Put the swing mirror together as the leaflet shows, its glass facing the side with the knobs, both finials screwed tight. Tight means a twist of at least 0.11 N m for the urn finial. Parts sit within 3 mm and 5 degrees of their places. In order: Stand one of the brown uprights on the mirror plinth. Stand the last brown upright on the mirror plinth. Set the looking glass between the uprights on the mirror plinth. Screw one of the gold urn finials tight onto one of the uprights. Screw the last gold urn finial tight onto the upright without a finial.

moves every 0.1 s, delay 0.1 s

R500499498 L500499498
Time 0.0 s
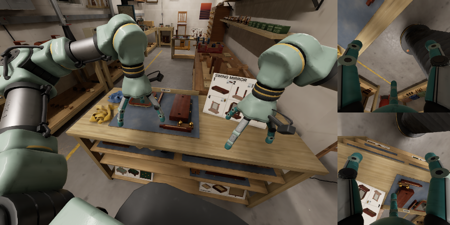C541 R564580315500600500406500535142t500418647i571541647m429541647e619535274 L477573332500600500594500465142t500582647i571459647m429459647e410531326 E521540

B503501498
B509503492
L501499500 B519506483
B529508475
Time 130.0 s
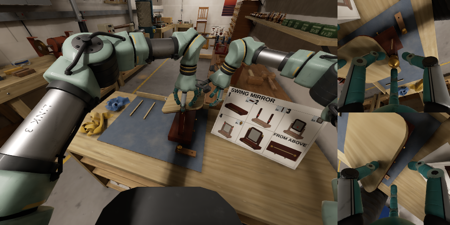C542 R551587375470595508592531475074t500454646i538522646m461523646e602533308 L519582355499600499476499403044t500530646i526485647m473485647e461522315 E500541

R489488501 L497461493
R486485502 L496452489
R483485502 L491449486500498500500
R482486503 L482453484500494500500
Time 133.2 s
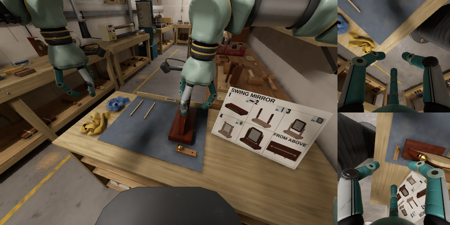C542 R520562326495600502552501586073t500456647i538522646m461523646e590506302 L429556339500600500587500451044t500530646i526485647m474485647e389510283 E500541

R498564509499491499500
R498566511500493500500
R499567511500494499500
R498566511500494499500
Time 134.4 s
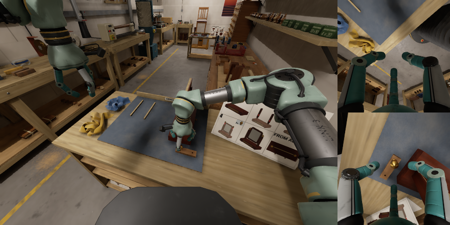C542 R517628336500600500526500597073t500456647i538522646m461523646e580544320 L429556339500600500587500451044t500530646i526485647m474485647e389510282 E500541

hold
hold
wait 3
R503498499 L503498499
L504498499
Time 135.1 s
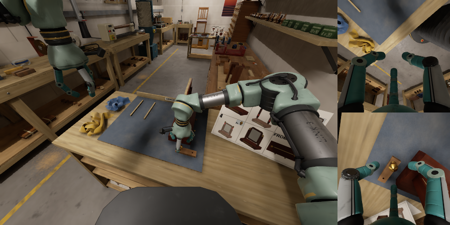C542 R517630337500600500525500597073t500456647i538522646m461523646e580545320 L429556339500600500587500451044t500530646i526485647m474485647e389510282 E500541

hold
R502499499
hold
hold
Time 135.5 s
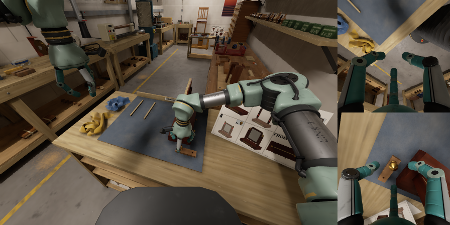C542 R517630337500600500525500597073t500456647i538522646m461523646e581545320 L430556339500600500587500451044t500530646i526485647m474485647e389510282 E500541

Rt500502499i499500500m500499500
R501501499t500510499i492495500m508495500
R501504499t500512499i490494500m510494500
R500509498t500511500i490494500m510494500
R500512498t500504500i496497500m504498500
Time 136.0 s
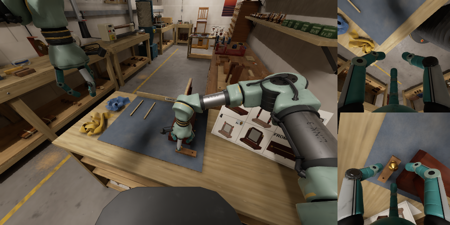C542 R517631337500600500525500597052t500467646i530517647m470517646e581546320 L430556339500600500587500451044t500530646i526485647m474485647e389510282 E500541

R501516498t500503500i497498500m504498500
R501517499t500503499i496498499m504498499
R501515499t500510497i487493495m512493496
R501510499t500502500i497498499m503498500
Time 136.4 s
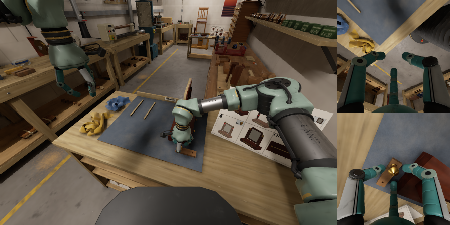C542 R517637337500600500525500597039t500473645i523514645m476514645e580550321 L430556339500600500587500451044t500530646i526485647m474485647e389510282 E500541

R501505499t500507498i491495497m509495497
Rt500495502i506503503m495503502
Rm495503502
Rt500494502
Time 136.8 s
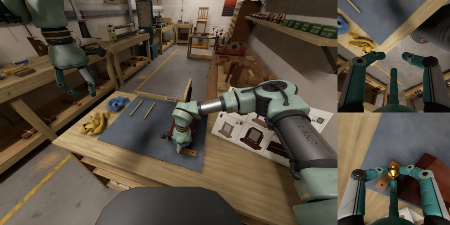C542 R517639337500600500525500597034t500474645i521512645m479512645e580551321 L430556339500600500587500451044t500530646i526485647m474485647e389510282 E500541

hold
Rt500504500i496498500m503498500
Rt500505500
Rt500505500m504498500
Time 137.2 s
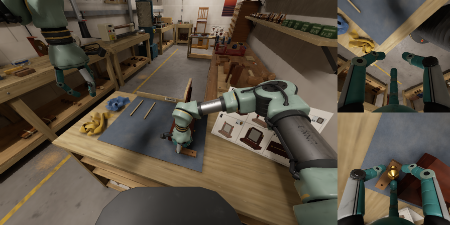C542 R517639337500600500525500597037t500474647i523513647m477513646e580551321 L430556339500600500587500451044t500530646i526485647m474485647e389510282 E500541

Rt500505500i496498500m504498500
Rt500505500i496498500m504498500
Rt500505500i496498500m504498500
Rt500505500i496497500m504498500
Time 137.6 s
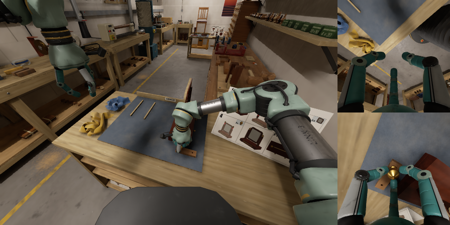C542 R517639337500600500525500597027t500479647i518511647m481511646e580551321 L430556339500600500587500451044t500530646i526485647m474485647e389510282 E500541

Rt500499500i496497500m504498500
Rt500501500i499499500m501499500
Rt500507497i492496496m507495496
Rt500514494i485492492m514492492
Rt500516492i481489489m518489489
